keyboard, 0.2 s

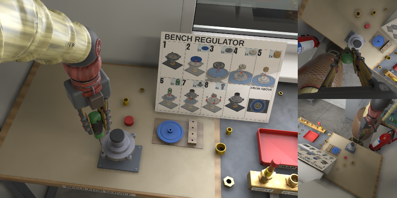R -134 684 447, 0 100 0, 84 0 54, 30. Camera 950, 0 79 61, 100 -1 0

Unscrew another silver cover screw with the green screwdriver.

> a1 f4 w4 x9
